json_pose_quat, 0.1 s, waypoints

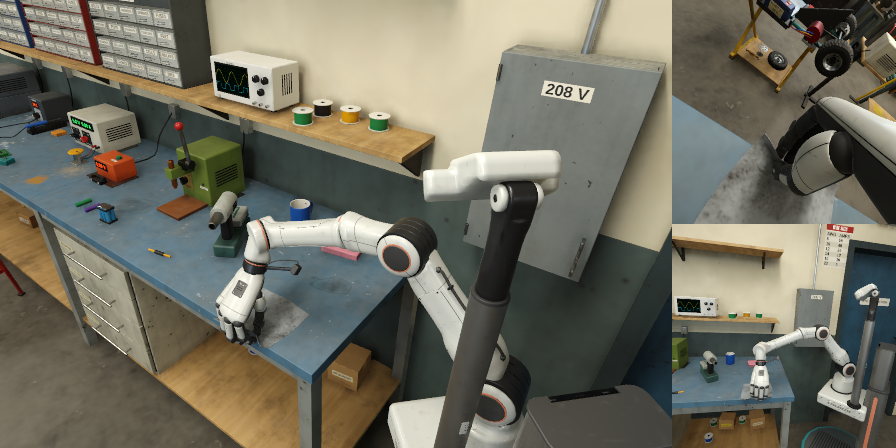R 416 512 917, 13 -12 -98, -69 70 -18, 3, tips 21 55 175, 29 79 176, 6 82 177, -18 81 172, -39 83 155. Camera -478 450 1824, 84 -15 -53, -17 -99 2
{"arm": {"position": [0.416, 0.512, 0.917], "rotation": [0.037, -0.377, 0.922, -0.081], "gripper": 0.003, "thumb": [0.021, 0.055, 0.175], "index": [0.029, 0.079, 0.176], "middle": [0.006, 0.082, 0.177], "ring": [-0.018, 0.081, 0.172], "little": [-0.039, 0.083, 0.155]}}

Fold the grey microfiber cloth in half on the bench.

{"arm": {"position": [0.415, 0.512, 0.912], "rotation": [0.009, -0.379, 0.925, -0.026], "gripper": 0.000, "thumb": [0.022, 0.060, 0.174], "index": [0.029, 0.078, 0.176], "middle": [0.006, 0.081, 0.177], "ring": [-0.018, 0.079, 0.172], "little": [-0.039, 0.082, 0.155]}}
